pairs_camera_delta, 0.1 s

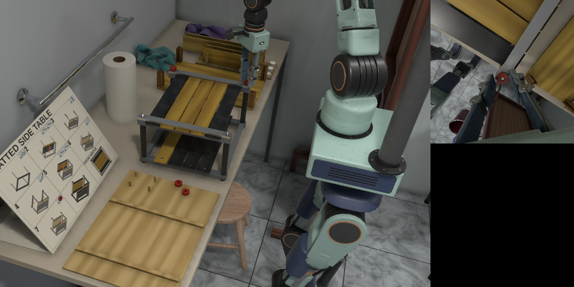R 110 -222 1619, -6 78 63, -53 -56 64, 31. Camera 1049, 7 -77 -63

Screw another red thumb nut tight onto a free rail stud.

position x=+0 y=-1 z=+1 rotation rx=+1.7 ry=-19.8 rz=-16.0
